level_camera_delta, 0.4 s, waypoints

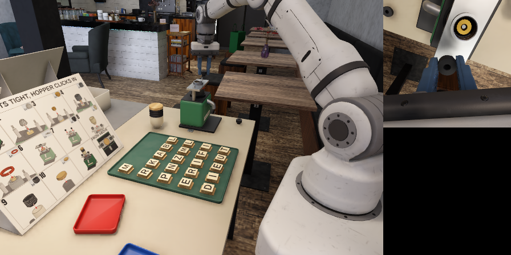R 59 278 1057, 0 100 1, -99 0 -13, 25. Base. Camera 500, 1 46 89, 100 -2 0

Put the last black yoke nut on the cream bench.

R525499471499578501490 B500500500
